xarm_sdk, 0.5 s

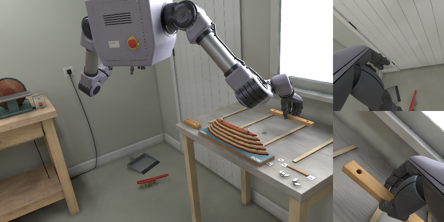R 413 -518 87, 3 3 -100, 94 -33 1, 18, tips 15 30 124, 22 63 125, 5 62 125, -12 60 122, -30 58 109. L 459 354 294, 1 0 -100, -100 1 -1, 96, tips 15 12 123, 26 -105 124, 5 -106 125, -16 -106 122, -39 -100 104. Base. Camera -921 -670 661, 79 49 -36, 48 -87 -13
right.set_servo_cartesian([412.7, -517.6, 87.0, 179.2, -2.4, 70.6])
right.set_gripper_position(156)
right.move_thumb(15.1, 29.9, 123.6)
right.move_index(21.9, 63.3, 125.1)
right.move_middle(5.0, 61.7, 125.0)
right.move_ring(-11.9, 59.9, 122.3)
right.move_little(-30.3, 57.9, 109.3)
left.set_servo_cartesian([459.2, 354.0, 293.6, -179.6, 0.1, -90.8])
left.set_gripper_position(850)
left.move_thumb(15.0, 12.2, 123.0)
left.move_index(25.9, -105.4, 124.4)
left.move_middle(5.0, -106.2, 125.3)
left.move_ring(-16.1, -106.3, 121.7)
left.move_little(-39.3, -100.2, 103.7)
base.move(0.0, 0.0, 0.0)

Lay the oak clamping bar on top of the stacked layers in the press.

right.set_servo_cartesian([362.9, -404.9, 129.8, 179.7, -1.0, 73.4])
right.set_gripper_position(24)
right.move_thumb(20.3, 71.5, 102.4)
right.move_index(19.9, 40.0, 115.1)
right.move_middle(5.0, 48.5, 119.0)
right.move_ring(-10.9, 52.3, 119.4)
right.move_little(-30.5, 57.8, 109.4)
left.set_servo_cartesian([459.6, 353.7, 293.6, -179.5, 0.2, -90.8])
left.move_thumb(15.0, 12.0, 123.1)
left.move_little(-39.7, -100.1, 103.8)
base.move(-0.1, 0.1, 0.0)
